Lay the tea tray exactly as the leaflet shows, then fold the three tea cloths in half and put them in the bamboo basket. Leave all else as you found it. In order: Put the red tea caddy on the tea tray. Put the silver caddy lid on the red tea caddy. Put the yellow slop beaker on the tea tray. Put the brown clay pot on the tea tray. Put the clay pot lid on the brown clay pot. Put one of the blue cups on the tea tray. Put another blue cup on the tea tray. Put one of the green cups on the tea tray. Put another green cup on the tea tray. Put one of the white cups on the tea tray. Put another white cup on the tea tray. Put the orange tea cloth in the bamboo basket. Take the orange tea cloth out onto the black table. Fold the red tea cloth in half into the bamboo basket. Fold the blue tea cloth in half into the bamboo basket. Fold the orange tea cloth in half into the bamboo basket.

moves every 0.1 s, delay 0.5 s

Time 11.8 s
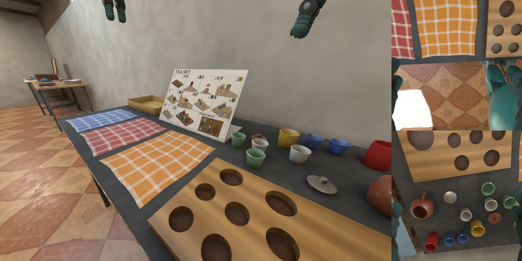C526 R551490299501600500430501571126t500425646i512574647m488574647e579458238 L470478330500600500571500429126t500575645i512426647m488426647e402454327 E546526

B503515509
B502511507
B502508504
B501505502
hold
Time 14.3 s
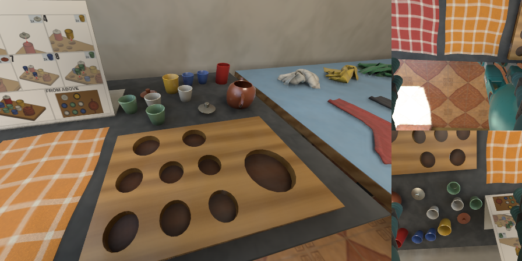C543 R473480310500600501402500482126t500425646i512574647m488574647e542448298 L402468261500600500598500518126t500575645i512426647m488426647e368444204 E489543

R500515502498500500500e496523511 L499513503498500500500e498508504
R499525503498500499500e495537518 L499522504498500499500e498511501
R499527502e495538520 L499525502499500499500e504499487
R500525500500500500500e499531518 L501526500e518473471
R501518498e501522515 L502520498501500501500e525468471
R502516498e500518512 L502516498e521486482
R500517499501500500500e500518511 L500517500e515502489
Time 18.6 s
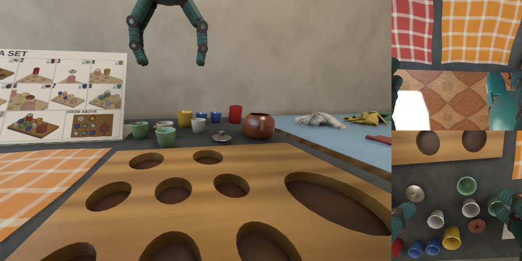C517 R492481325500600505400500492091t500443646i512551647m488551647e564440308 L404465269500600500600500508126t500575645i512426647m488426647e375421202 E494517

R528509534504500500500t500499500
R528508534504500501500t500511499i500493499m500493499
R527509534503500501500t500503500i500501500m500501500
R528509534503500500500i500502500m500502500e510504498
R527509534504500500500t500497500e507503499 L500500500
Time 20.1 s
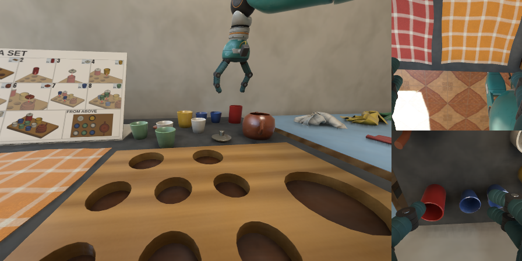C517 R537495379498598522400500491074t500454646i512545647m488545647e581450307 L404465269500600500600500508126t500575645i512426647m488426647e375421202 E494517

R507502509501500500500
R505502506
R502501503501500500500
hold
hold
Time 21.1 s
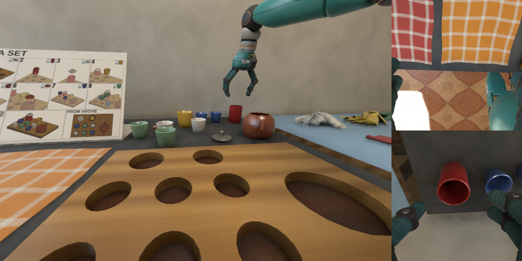C517 R547498391497597526400500490074t500454646i512545647m488545647e578453308 L404465269500600500600500508126t500575645i512426647m488426647e375421202 E494517

R503521504
R501521504
R500519505
R500515504
R500511503
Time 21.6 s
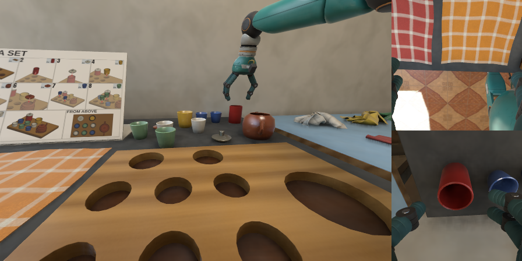C517 R548504392497597526400500490074t500454646i512545647m488545647e578456308 L404465269500600500600500508126t500575645i512426647m488426647e375421202 E494517

R500508502
hold
hold
hold
hold
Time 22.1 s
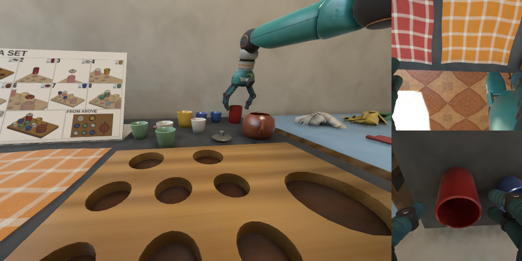C517 R549514394497597526400500490074t500454646i512545647m488545647e576461309 L404465269500600500600500508126t500575645i512426647m488426647e375421202 E494517

Rt500505500i500495500m500495500
hold
Rt500505500i500495500m500495500
Rt500505500i500495500m500495500
Rt500505500i500495500m500495500
Rt500505500i500495500m500495500
Rt500505500i500495500m500495500
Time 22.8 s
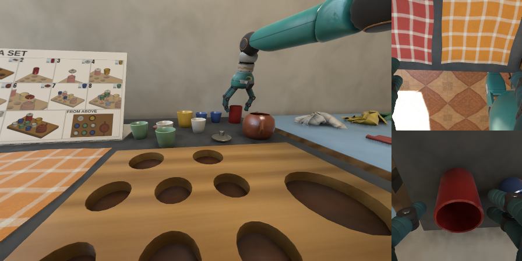C517 R548515394497597526400500490068t500457646i512542647m488542647e576461309 L404465269500600500600500508126t500575645i512426647m488426647e375421202 E494517

Rt500505500i500495500m500495500
Rt500505500i500495500m500495500
Rt500501500i500495500m500499500
Ri500495500
Ri500495500
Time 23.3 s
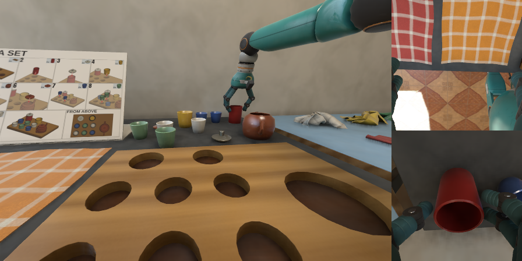C517 R548515394497597526400500490055t500464646i512535647m488536647e576461309 L404465269500600500600500508126t500575645i512426647m488426647e375421202 E494517

Rt500506499i500497499m500496499
Rt500512497i500494498m500492498
Rt500516496i500491498m500489498
hold
Ri500490498m500489498
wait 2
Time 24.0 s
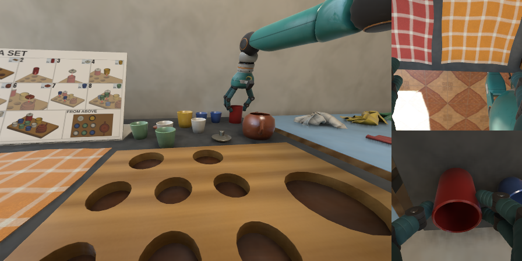C517 R548515394497597526400500490048t500467645i512530647m488533647e576461309 L404465269500600500600500508126t500575645i512426647m488426647e375421202 E494517

R500496500
R500490500
R500484499e500488499
R500480498
R500475498
R499472496
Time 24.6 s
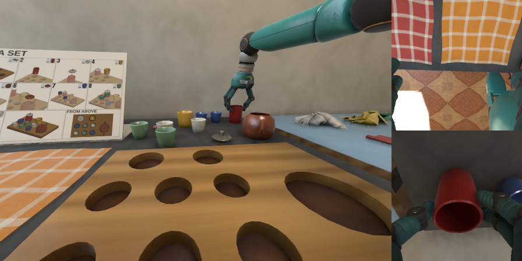C517 R548514394497597526400500490047t500468645i512530647m488533646e575461309 L404465269500600500600500508126t500575645i512426647m488426647e375421202 E494517

R496467490500498500500
R491468482500496500500
R483478473500494500500
R477488467500491500500
R475496465499490500500
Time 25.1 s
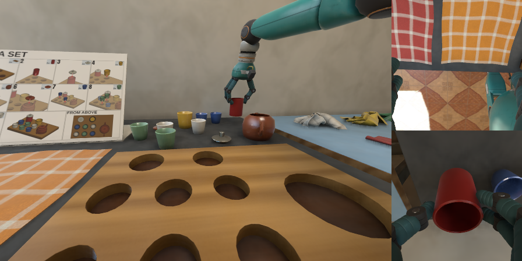C517 R544506394497597526401500488047t500468645i512530647m488533646e573458310 L403468268500600500599500510126t500575645i512426647m488426647e375424200 E494517

R474498464499490500500e515497494
R474499463499490500500e511494495
R474499463500490500500
R474498464500490500500
R474502464499491500500
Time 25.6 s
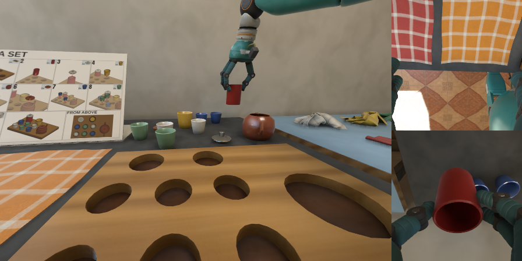C517 R538493378494596526403500477047t500468645i512530647m488533646e586451305 L404466269500600500600500508126t500575645i512426647m488426647e375422202 E494517

R473499464499491500500
R474499463499490500500
R474499463499490500500
R474499464500490500500
R474499464500490501500e493496502
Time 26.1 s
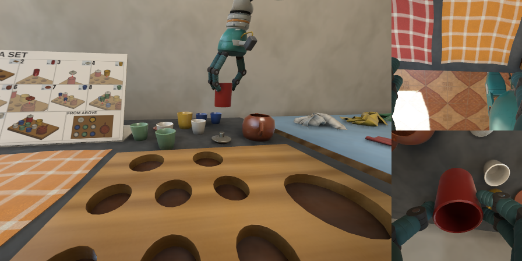C517 R520495359489596524409501458047t500468645i512530647m488533646e588452305 L403469268500600500599500510126t500575645i512426647m488426647e375424200 E494517

R474499464499490501500
R474499464499490500500
R474499464500491500500
R474499464500491500500
R476499466499491500500
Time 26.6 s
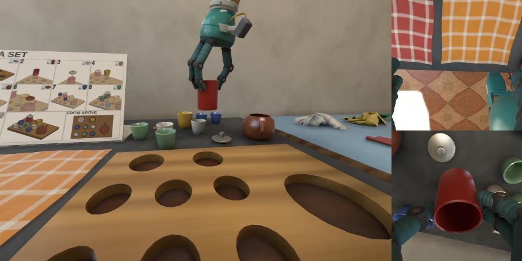C517 R505495338485596522419501442047t500468645i512530647m488533646e585451306 L403469268500600500599500510126t500575645i512426647m488426647e375424200 E494517

R477501468499491500500
R479503471500492500500
R482505475500494500500e482499503
R484509478500496500500e483498502
R487512483
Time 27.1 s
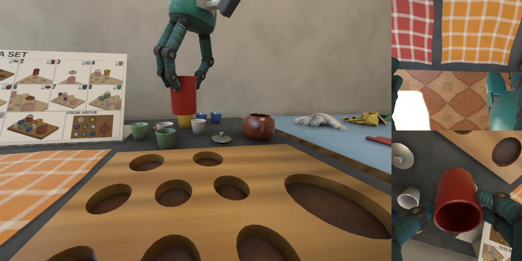C517 R491494318482597518431500428047t500468645i512530647m488533646e575450309 L403468268500600500599500510126t500575645i512426647m488426647e375424200 E494517

R489513487499499501500
R492514490
R494512492500500500500
R496509494
R497505496
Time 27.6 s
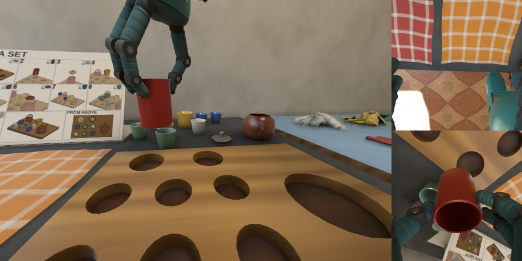C517 R484495305481597517437501423047t500468645i512530647m488533646e568447309 L404465269500600500600500508126t500575645i512426647m488426647e375421201 E494517

R498502498
hold
hold
hold
R501501500
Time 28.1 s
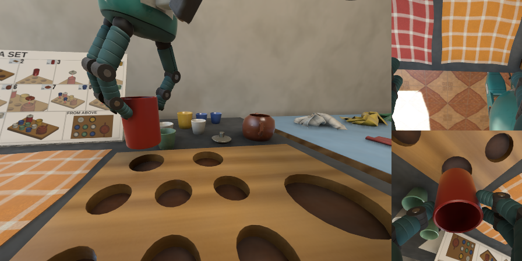C517 R478504301480597516438500421047t500468645i512530647m488533646e562453311 L403469268500600500599500510126t500575645i512426647m488426647e375424200 E494517

R501503500
R502505500
R502505500
R501505500
R501505500
R501505500
R501505500
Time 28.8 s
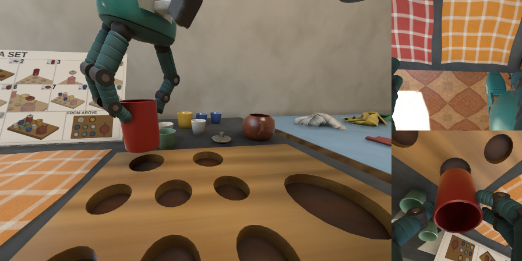C517 R478505301480597516438500421047t500468645i512530647m488533646e562454311 L403469268500600500599500510126t500575645i512426647m488426647e375424200 E494517

R500505500
R500505500
R500505500
R500505500
R500505500
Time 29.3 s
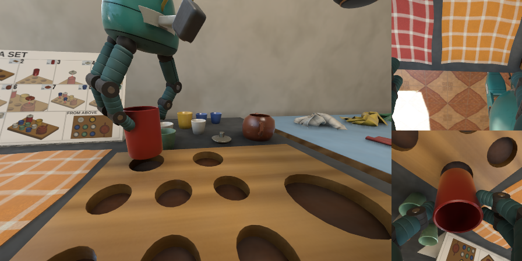C517 R479508301480597516438500421047t500468645i512530647m488533646e562456311 L403469268500600500599500510126t500575645i512426647m488426647e375424200 E494517

R500505500
R500505500
R500504500
R500504500
R500505500
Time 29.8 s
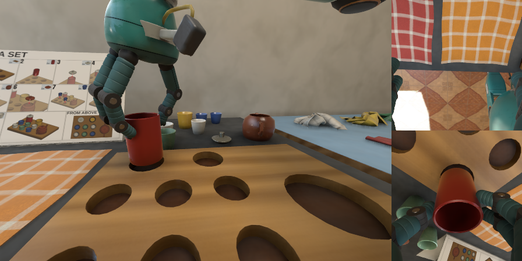C517 R479511301480597516438500421047t500468645i512530647m488533646e562458311 L403469268500600500599500510126t500575645i512426647m488426647e375424200 E494517

R500505500
R500505500
R500505500
R500505500
R500505499
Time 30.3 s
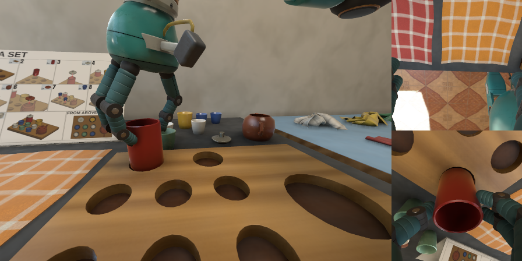C517 R479514301480597516438500421047t500468645i512530647m488533646e562459312 L403469268500600500599500510126t500575645i512426647m488426647e375424200 E494517

R500505499
R500500500
hold
hold
hold
